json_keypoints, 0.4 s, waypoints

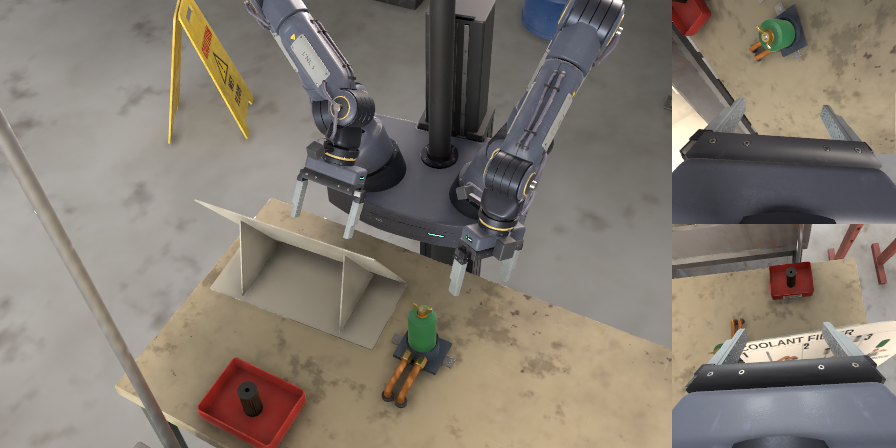R 403 -95 1144, 61 -9 -79, -14 -99 0, 109. L 398 218 1088, 33 -8 -94, -75 59 -31, 110. Base. Camera 1262 407 2247, -58 -32 -75, -39 92 -9
{"right": {"points": [330.7, -85.2, 1239.2, 412.1, -31.8, 1144.1, 394.6, -159.2, 1144.4]}, "left": {"points": [358.8, 227.6, 1201.0, 349.9, 256.1, 1067.9, 447.0, 180.1, 1108.3]}, "base": [0.0, 0.0, 0.000]}

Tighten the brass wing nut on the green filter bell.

{"done": true}
